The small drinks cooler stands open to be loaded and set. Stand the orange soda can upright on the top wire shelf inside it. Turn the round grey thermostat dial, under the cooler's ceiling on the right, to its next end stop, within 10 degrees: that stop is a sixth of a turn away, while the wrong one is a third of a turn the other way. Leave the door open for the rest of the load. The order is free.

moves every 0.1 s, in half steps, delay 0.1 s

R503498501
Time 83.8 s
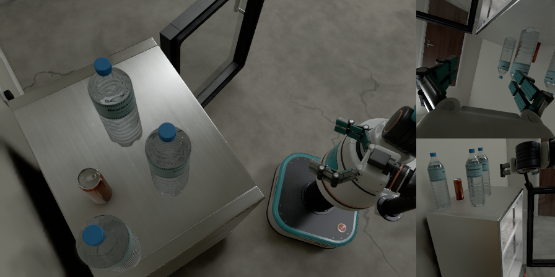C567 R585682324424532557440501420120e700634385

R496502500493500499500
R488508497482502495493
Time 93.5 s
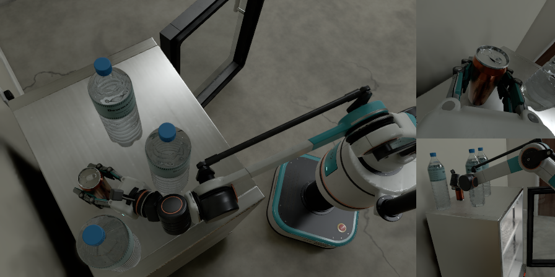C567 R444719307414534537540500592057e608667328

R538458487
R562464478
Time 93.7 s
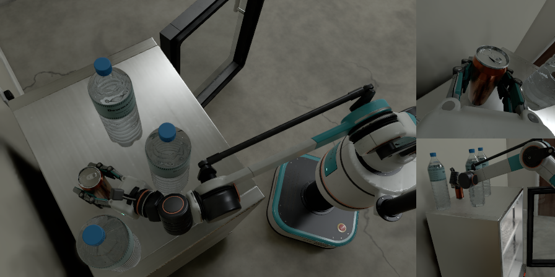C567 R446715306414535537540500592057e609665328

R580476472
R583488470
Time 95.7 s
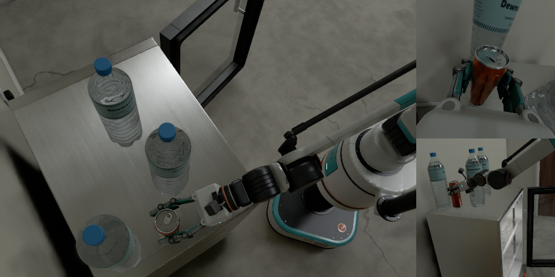C567 R493712279413535465462500593057e646637343

R523494507498476501500
R532494512500472500500
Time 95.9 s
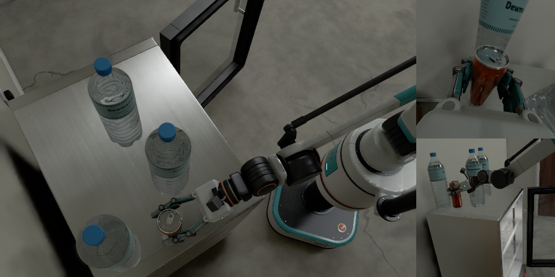C567 R495711279417534457454500589057e647636345

R546496523500470500500
R560494534500468500500
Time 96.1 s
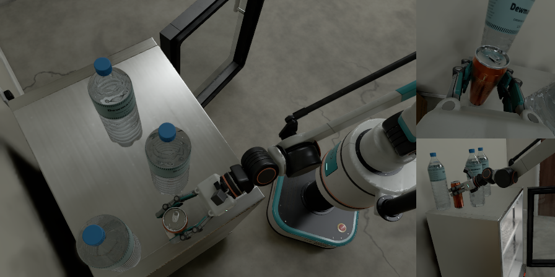C567 R499711281422535448445500583057e648636347

R572494546500470500500
R575494556500474500500
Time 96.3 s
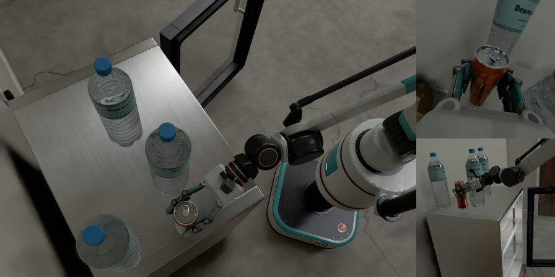C567 R506711285429535439435500576057e651634350

R572496564500478500500
R569498572500482500500
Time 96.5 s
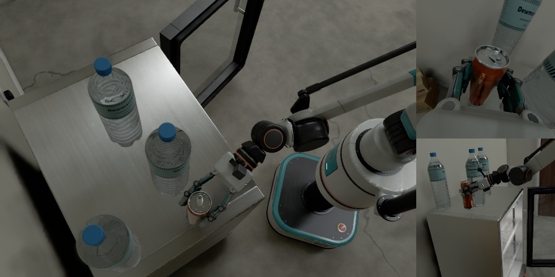C567 R514711291434534433429500570057e656633353

R567498581500488500500
R560496591500492500500
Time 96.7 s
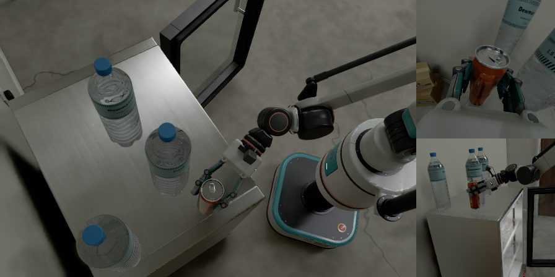C567 R521711299438534429424500566057e661631356

R550496598
R537498604
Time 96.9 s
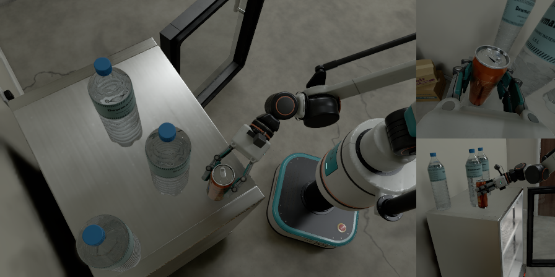C567 R527711310440534427423500564057e666630358

R526498607500504500500
R518498609500508500500
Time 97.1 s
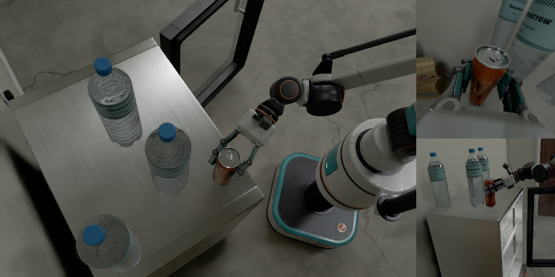C567 R531711321440534427423500564057e669630359

R511498609500510500500
R508498611502512499500
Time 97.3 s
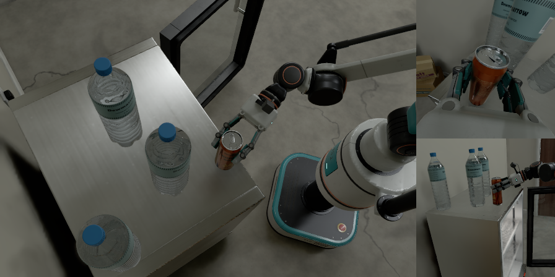C567 R532711333438534429425500566057e671630360

R503498611502514499500
R501498612500514500500
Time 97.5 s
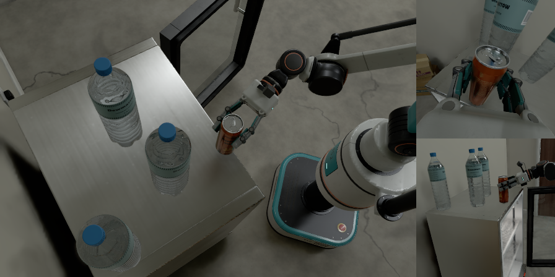C567 R533711342435534431427500568057e672630361

R500498613499514498500
R500498613499516498500
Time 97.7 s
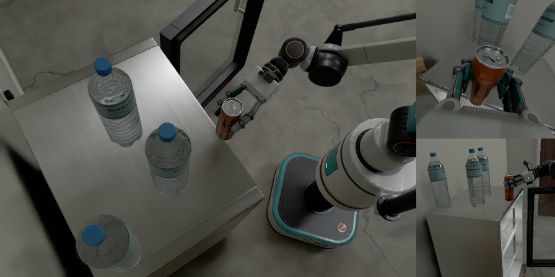C567 R533711357431534436432500573057e671630362

R502498607500516500500
R506498599502514499500
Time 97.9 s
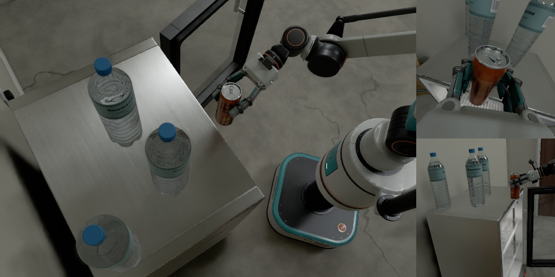C567 R533711369428534440436500577057e670630364

R507498576502512499500
R504498551500508500500
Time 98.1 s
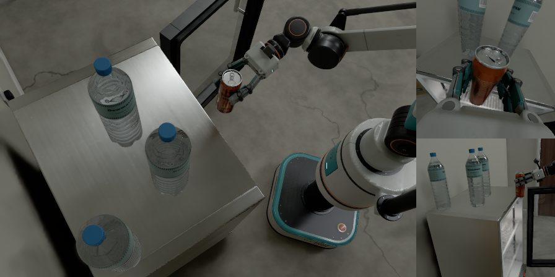C567 R533711379425534443439500580057e669630365

R503498525
hold
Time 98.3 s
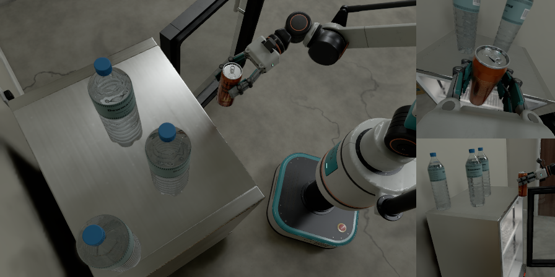C567 R533711383424534445441500581057e669630366

hold
hold
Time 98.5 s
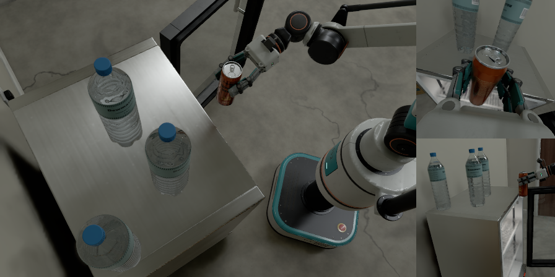C567 R533711383424534445441500581057e669630366

hold
hold
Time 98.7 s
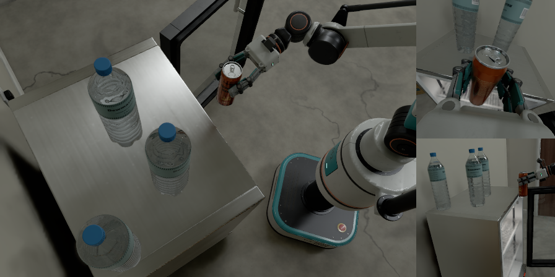C567 R533711383424534445441500581057e669630366

R500498500
hold
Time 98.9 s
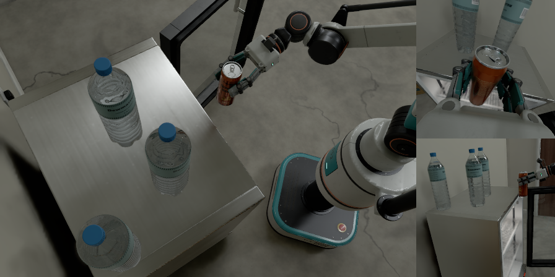C567 R533711383424534445441500581057e669630366

hold
R504496500
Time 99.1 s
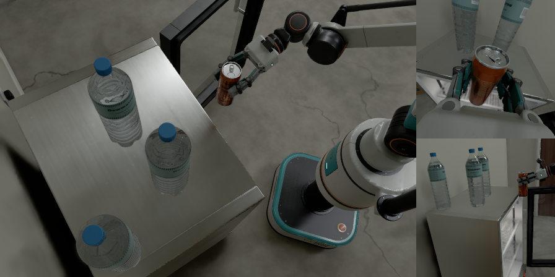C567 R533711383424534445441500581057e668630366

hold
R503498501
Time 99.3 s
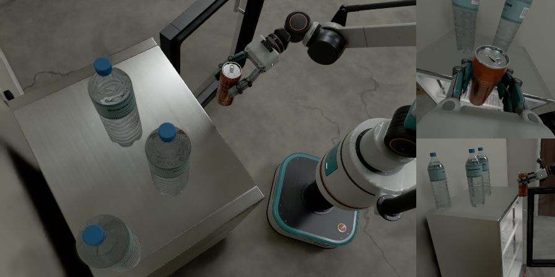C567 R533711383424534445441500581057e668630366

R501514502
R501536502500498500500
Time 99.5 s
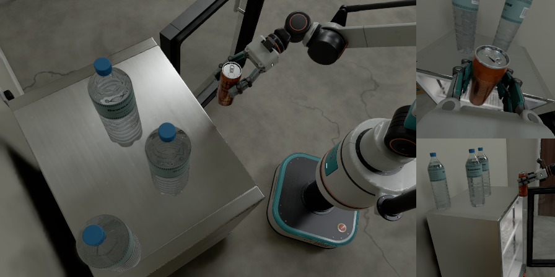C567 R533712383424534445441500581057e668630366

R502562504500496500500
R503582505500494500500
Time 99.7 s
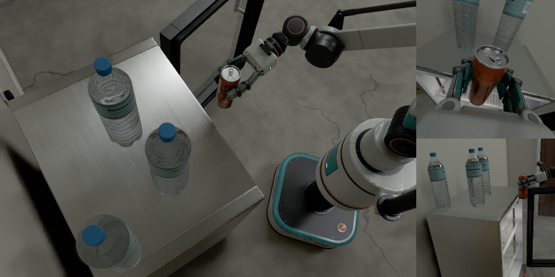C567 R533718383424534444441500580057e665631368

R507594510502494499500
R510600513501492497500
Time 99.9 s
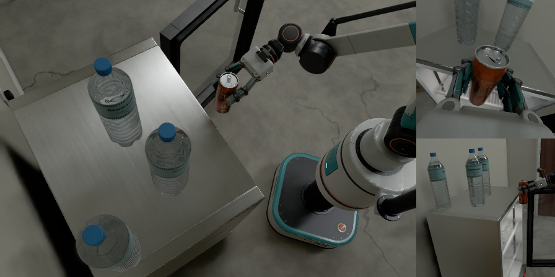C567 R533728384425533442439500579057e658633373

R511600515501492497500
R509600514502490499500
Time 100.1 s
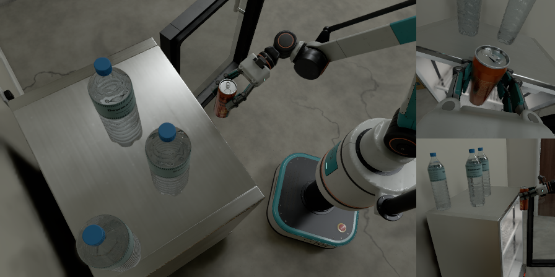C567 R534740386427533440437500577057e649637379

R504602509502490499500
R498600505501492497500
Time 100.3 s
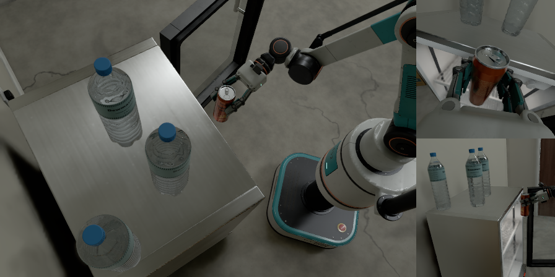C567 R535751387429533438434500575057e639642386

R487598495501492497500
R473592484502492499500
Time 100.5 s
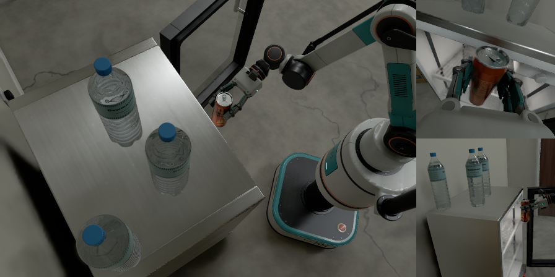C567 R534763387431533436432500573057e630650393

R455582470502492499500
R442568461502494499500
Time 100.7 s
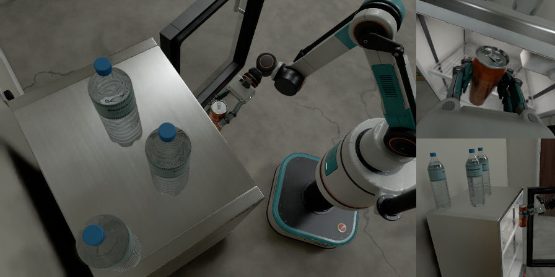C567 R530773385433533434430500571057e621658397

R432554452502496499500
R427544448
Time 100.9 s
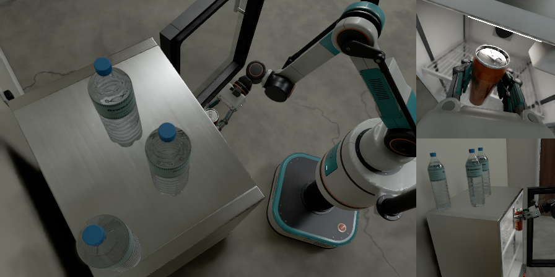C567 R522781380435534432428500569057e613666397

R430536449500498500500
R436530453500498500500
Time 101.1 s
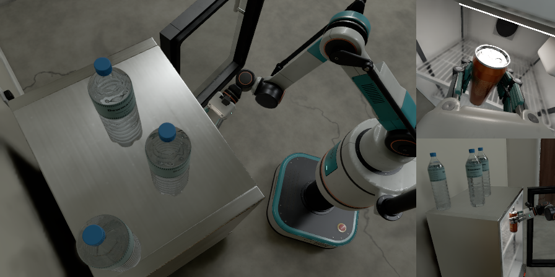C567 R514786374435534432427500569057e606671395

R446524461
R460516470
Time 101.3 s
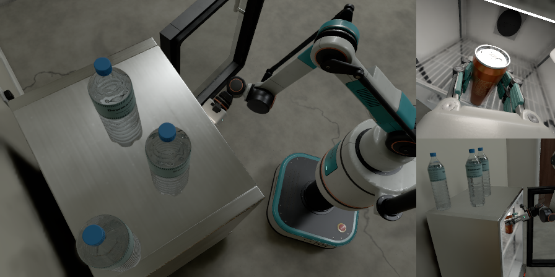C567 R507790369436534431427500568057e601676392

R473510480
R480508485
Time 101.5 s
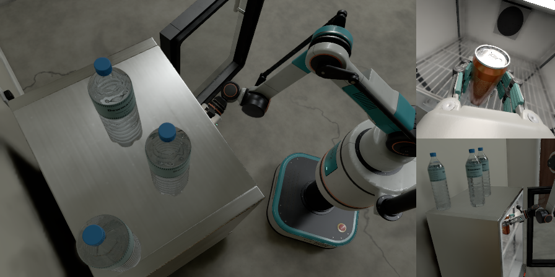C567 R504792366436534431427500568057e598679390

R484508490500500500500
R490508493
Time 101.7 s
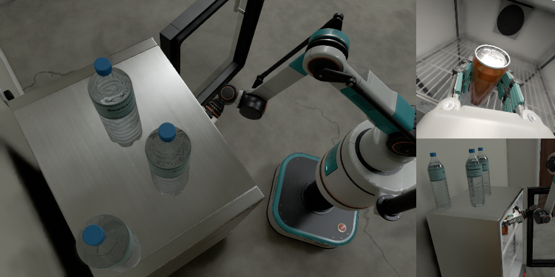C567 R501794364436534431427500568057e597681388

R494508496
R497506499
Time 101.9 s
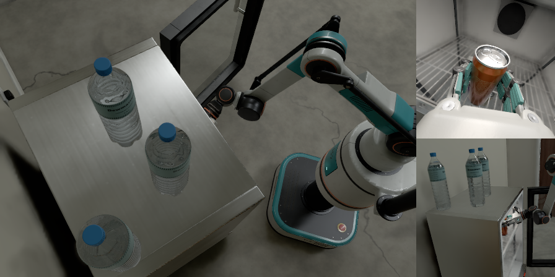C567 R500795363436534431427500568057e596683388

R500502500
hold
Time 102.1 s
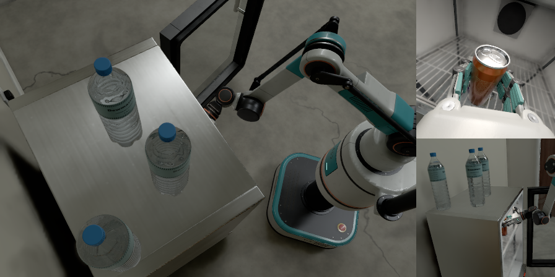C567 R499796363436534431427500568057e595683388

hold
R500502500499500498538
hold
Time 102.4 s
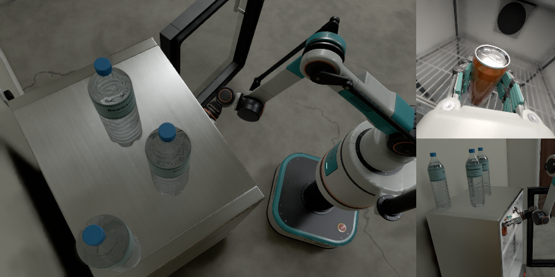C567 R499796363436534431427500568057e595684388

R500502500500500500500
hold
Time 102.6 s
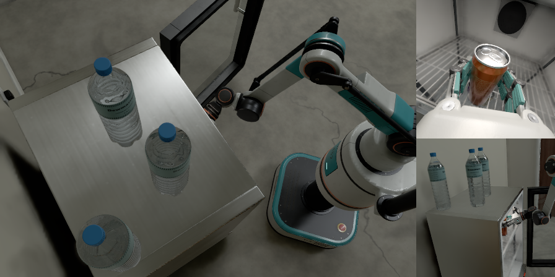C567 R499797363436534431427500568074e595684388

hold
hold
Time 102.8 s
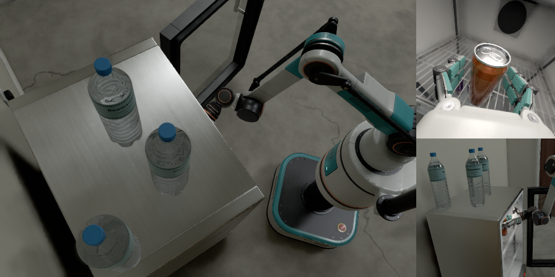C567 R499797363436534431427500568095e595684388

hold
hold
R508494507
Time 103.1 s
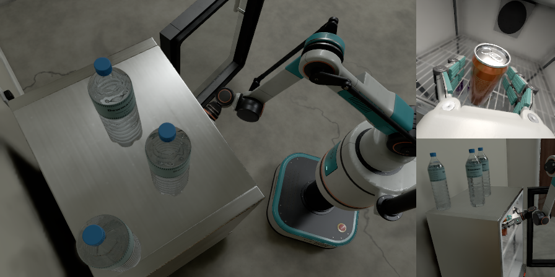C567 R499797363436534431427500568095e595684388

R517492517
R526490528
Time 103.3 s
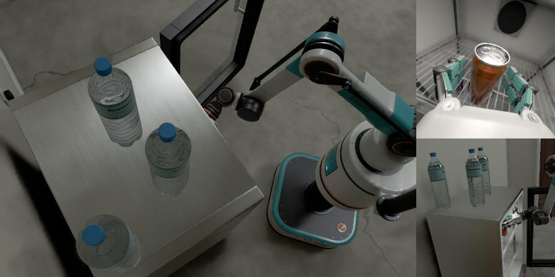C567 R500796364436534431427500568095e595684388

R537486538501500502500
R549480552503500505500
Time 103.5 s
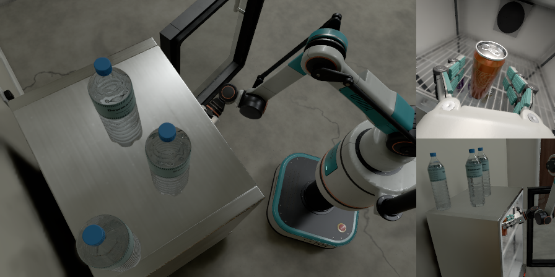C567 R503795367436534431427500568095e596683390

R556474569504500509500
R555470580508500512493
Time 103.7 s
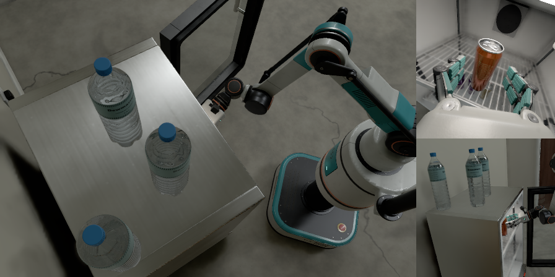C567 R509793374435533432427497568095e599681393

R545464587510500517500
R525458592513504523479
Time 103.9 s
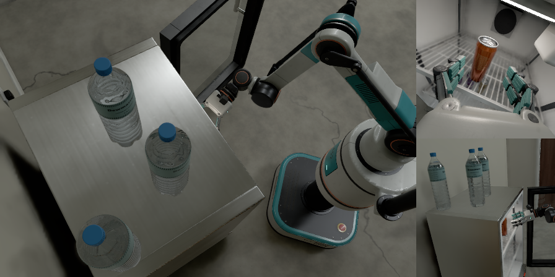C567 R515790383433532433428491568095e603678399

R500456595514508526500
R480454593514512526483
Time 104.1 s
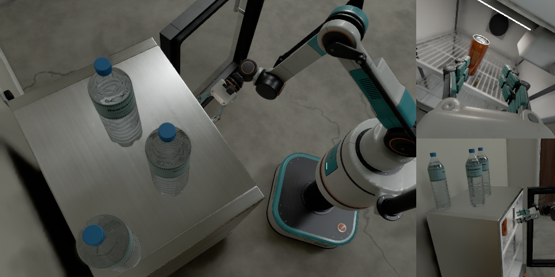C567 R516785394429529436430481569074e608675403

R465454591514514526500
R463456586514516526486
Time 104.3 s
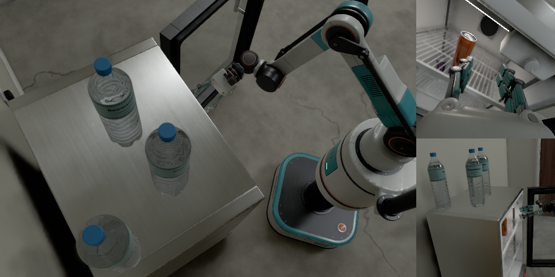C567 R513780404423525441436470571060e611674407

R461458582515516524500
R468462568514514520500
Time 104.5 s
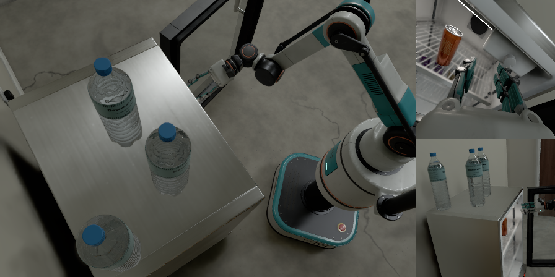C567 R509776414418521447443460572050e612674409

R478470548511510515500
R489482527506506508500
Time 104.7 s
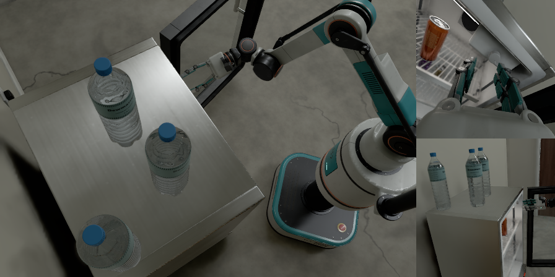C567 R505772421414518451449453572050e613674410

R495490509502504504500
hold
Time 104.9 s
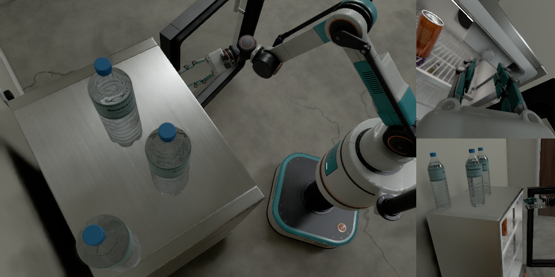C567 R504771423413517453451451572050e614674411

hold
hold
